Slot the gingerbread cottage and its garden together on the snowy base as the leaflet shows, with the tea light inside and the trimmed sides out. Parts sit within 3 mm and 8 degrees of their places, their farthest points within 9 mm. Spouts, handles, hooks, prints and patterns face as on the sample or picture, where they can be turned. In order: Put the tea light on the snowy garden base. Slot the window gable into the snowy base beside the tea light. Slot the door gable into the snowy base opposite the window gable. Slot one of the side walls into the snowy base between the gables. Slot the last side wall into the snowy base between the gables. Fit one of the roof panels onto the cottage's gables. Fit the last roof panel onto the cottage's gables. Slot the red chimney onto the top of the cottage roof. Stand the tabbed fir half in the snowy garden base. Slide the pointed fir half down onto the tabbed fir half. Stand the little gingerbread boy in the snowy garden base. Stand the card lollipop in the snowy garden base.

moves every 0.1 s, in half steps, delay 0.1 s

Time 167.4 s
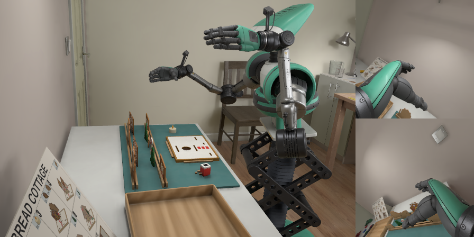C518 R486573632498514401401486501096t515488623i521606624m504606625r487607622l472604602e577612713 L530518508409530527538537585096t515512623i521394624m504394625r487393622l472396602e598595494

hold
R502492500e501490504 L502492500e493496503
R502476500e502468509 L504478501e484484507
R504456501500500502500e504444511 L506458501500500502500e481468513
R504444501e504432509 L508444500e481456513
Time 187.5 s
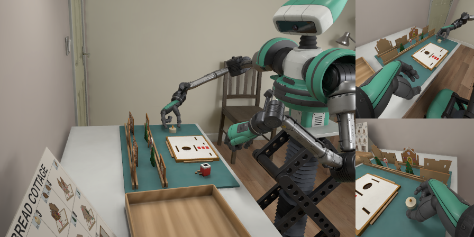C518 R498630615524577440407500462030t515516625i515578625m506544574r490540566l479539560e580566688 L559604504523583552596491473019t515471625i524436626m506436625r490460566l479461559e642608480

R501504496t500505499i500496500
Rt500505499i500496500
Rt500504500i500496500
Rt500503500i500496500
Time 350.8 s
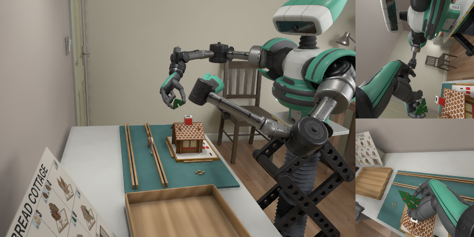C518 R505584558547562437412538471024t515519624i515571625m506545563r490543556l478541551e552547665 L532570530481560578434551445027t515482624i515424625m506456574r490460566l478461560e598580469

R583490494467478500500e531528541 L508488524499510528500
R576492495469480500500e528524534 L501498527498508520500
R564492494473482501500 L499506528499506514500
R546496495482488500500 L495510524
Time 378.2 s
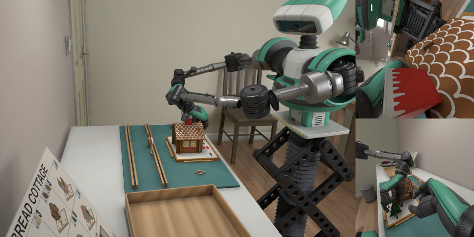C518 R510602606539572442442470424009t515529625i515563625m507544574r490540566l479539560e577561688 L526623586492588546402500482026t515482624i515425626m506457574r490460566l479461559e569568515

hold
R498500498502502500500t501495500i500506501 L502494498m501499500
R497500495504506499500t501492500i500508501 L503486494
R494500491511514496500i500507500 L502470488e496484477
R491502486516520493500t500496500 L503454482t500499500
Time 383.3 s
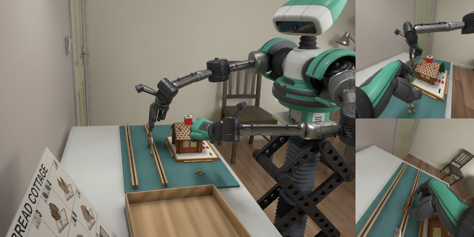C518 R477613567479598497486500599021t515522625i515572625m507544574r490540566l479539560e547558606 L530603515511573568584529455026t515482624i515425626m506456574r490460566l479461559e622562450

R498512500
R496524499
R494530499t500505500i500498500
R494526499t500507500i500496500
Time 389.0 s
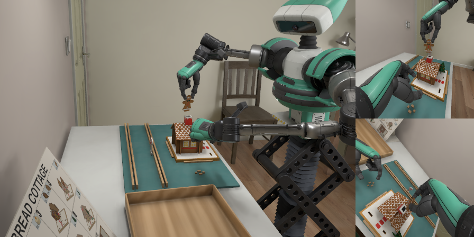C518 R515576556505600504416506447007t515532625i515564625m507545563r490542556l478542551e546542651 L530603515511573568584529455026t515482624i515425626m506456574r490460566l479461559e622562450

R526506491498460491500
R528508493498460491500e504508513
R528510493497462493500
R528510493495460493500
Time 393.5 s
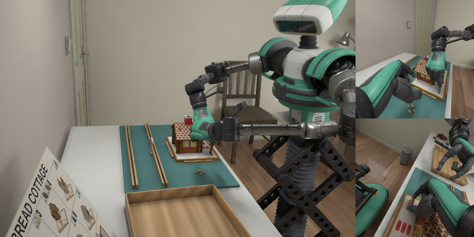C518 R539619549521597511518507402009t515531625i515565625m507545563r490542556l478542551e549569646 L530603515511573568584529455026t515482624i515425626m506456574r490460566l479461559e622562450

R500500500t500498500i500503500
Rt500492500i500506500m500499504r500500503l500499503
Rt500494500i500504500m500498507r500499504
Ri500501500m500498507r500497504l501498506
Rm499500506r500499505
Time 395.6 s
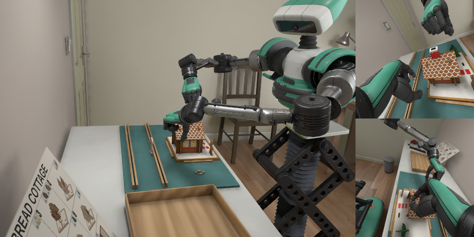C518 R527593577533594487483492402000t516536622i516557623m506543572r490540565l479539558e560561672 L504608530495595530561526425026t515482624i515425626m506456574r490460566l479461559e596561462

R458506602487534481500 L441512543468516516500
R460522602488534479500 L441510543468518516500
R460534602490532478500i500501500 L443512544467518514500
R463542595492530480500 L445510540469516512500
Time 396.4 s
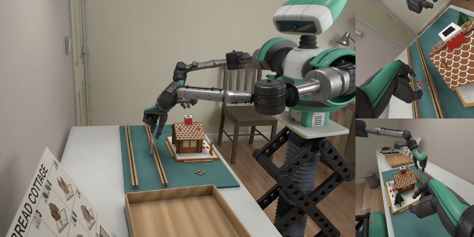C518 R513602611543580459444489418009t515530624i515563625m506544574r490541566l478539560e578559689 L483613544482598494541502409026t515482624i515425626m506456574r490460566l479461559e574556489

R496506509500502498500
hold
hold
hold
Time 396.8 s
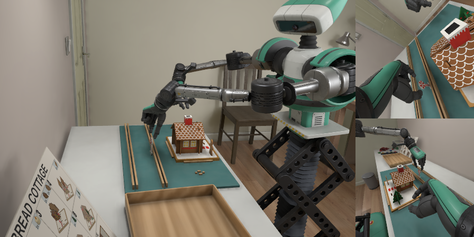C518 R512604614544579457441490420009t515530624i515563625m506544574r490541566l478539560e579559689 L481613545481598491539499408026t515482624i515425626m506456574r490460566l479461559e572556492

L498506500
L496514497
L496524497e496506507
L494528497500502500500t500498500i500504500
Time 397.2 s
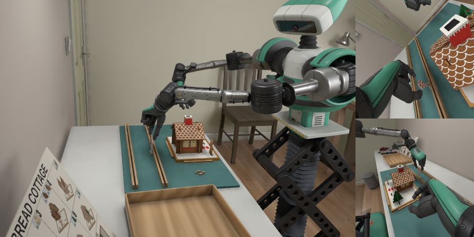C518 R512604614544579458441490420009t515530624i515563625m506544574r490541566l478539560e578559689 L480615544481598491539499408026t515482624i515425626m506456574r490460566l479461559e572557492

L494524497t500496500i500506500
L496518497t500496500i500506500
L498508500t500496500i500506500
Lt500496500i500506500
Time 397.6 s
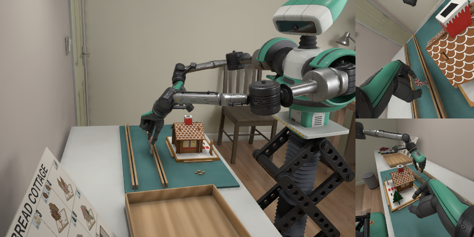C518 R512604614544579458442490420009t515530624i515563625m506544574r490541566l478539560e578559689 L479620544481598491538499408020t515478624i515430626m506456574r490460566l479461559e572558494

L500500500t500496500i500506500
Lt500496500i501506500
Lt500498500i500505499
Lt501490498i502512497m500500498r500500499l500500499
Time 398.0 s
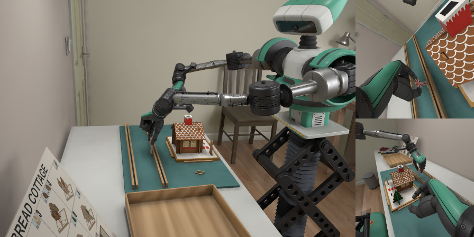C518 R512604614544579458442490420009t515530624i515563625m506544574r490541566l478539560e578559689 L479620544481598491538499408015t515475625i515435626m506456574r490460566l479461559e571559495

Lt501482495i502518493m500500497r500500497l500500497
Lt502479494i503519493m500500497l501500497
Lt502478494i504520493m500500497r500500497
L500494500m500500497r500500497l501499498
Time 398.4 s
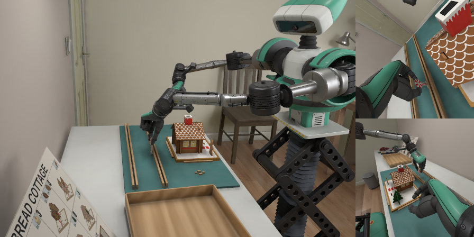C518 R512604614544579458442490420009t515530624i515563625m506544574r490541566l478539560e578559689 L479620544481598491538499408013t515475624i515437625m506456571r490460563l479461557e571559494

L500486500t502480494i503520493m500500497l500500498
L500474500i501520493m500500497r500500497l500500498
L502464500m500500497l500500498
L502460500m500500497r500499497l500499498
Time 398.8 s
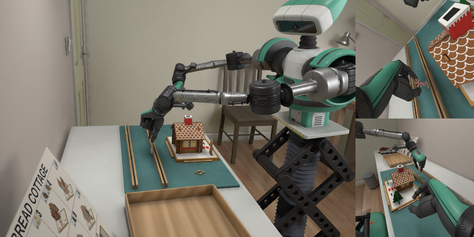C518 R512604614544579458442490420009t515530624i515563625m506544574r490541566l478539560e578559689 L479617544481598491538499408013t515474624i516437626m506456567r490460560l479461554e571558494

L500468500
L500480500i503520493m500500497l500499498
Lr500499498
hold
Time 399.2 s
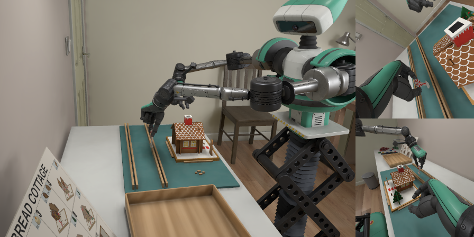C518 R512604614544579458442490420009t515530624i515563625m506544574r490541566l478539560e578559689 L479611544480598491538499408013t515474624i516436626m506456564r490459557l478460552e571555493

hold
L506490503t503481495m500499499r499498499l500499500
L513478507500502500500
L522460511
L531444516500502500500e510464471
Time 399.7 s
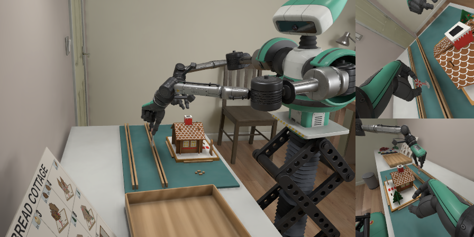C518 R512604614544579458442490420009t515530624i515563625m506544574r490541566l478539560e578559689 L480609544480598491538499408013t516474624i516436626m506455562r490457556l478459551e572554492

L542426525500504500500e512454468
L551416528e512452470
L559416532500504498500e516454471
L562418535500504498500
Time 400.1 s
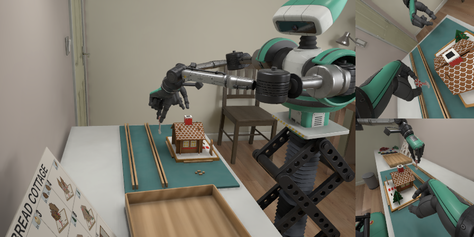C518 R512604614544579458442490420009t515530624i515563625m506544574r490541566l478539560e578559689 L488596549480598491536499407013t516474624i516436626m506455562r490457556l478458551e574546485

L570428538500506498500
L574436541500506500500
L581454542500506500500
L587472546500508500500e516474483
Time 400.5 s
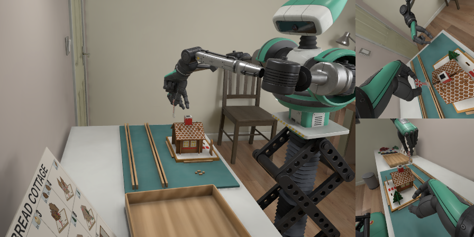C518 R512604614544579458442490420009t515530624i515563625m506544574r490541566l478539560e578559689 L501581557479598492533500406013t516474624i516436626m506455562r490457556l478458551e577538480

L588496548500508498500e513480486
L586516548500508498500
L581540544500506498500
L574556541500506500500
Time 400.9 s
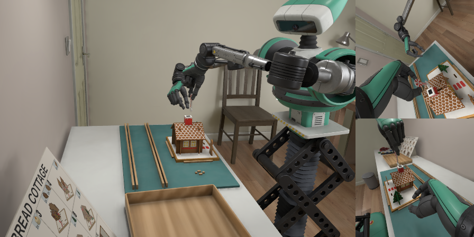C518 R512604614544579458442490420009t515530624i515563625m506544574r490541566l478539560e578559689 L519579566479598493528500404013t516474624i516436626m506455562r490457556l478458551e580534477

L561572534
L546582525500504500500e496520501
L529592516
L517596509
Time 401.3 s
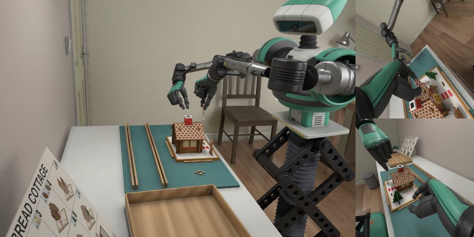C518 R512604614544579458442490420009t515530624i515563625m506544574r490541566l478539560e578559689 L531592573478597494526499403013t516474624i516436626m506455562r490457556l478458551e580538477

L507590504
L502576500
L500552500
L500532500
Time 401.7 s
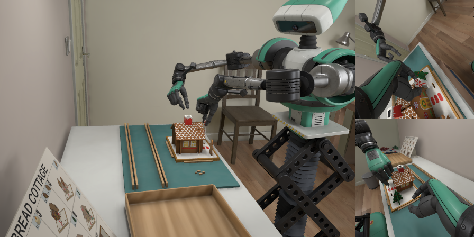C518 R512604614544579458442490420009t515530624i515563625m506544574r490541566l478539560e578559689 L533608575479597494525499403013t516474624i516436626m506455562r490457556l478458551e579546478

L500514500
hold
hold
L500502498500502500500
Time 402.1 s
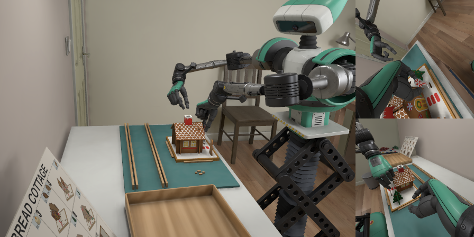C518 R512604614544579458442490420009t515530624i515563625m506544574r490541566l478539560e578559689 L533615575479597494525499403013t516474624i516436626m506455562r490457556l478458551e578548478

L500506498498504500500
L500510498498504500500
L500512500
L500514500500502500500e497500504
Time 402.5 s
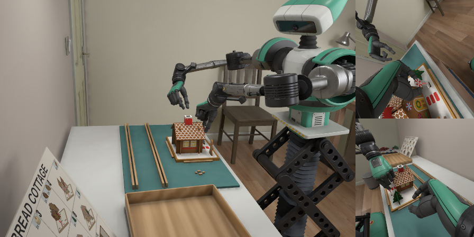C518 R512604614544579458442490420009t515530624i515563625m506544574r490541566l478539560e578559689 L533616574479597493523498403013t516474624i516436626m506455562r490457556l478458551e578548479

L502512500
L502510500
L502512500
R500500500 L500510500
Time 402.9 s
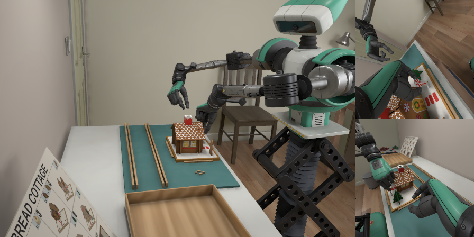C518 R512604614544579458442490420009t515530624i515563625m506544574r490541566l478539560e578559689 L533618574478597494522498402013t516474624i516437626m506455562r490457556l478458551e578549479

hold
L500508498
hold
hold
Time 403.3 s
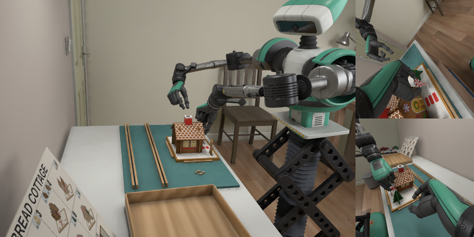C518 R512604614544579458442490420009t515530624i515563625m506544574r490541566l478539560e578559689 L533618574478597494522498402013t515474624i516437626m506455562r490457556l478458551e578549479

Lt503472491i504527489
L500510498t504470489i505529487
L500514498
L502518498500500500500i503530487
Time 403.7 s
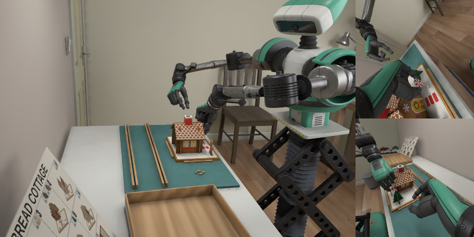C518 R512604614544579458442490420009t515530624i515563625m506544574r490541566l478539560e578559689 L533618575478597494522499402013t515473624i517437626m506455562r490457556l478458551e578549479

L502516498
L502514498
hold
hold
L500506500t504477493i504523492
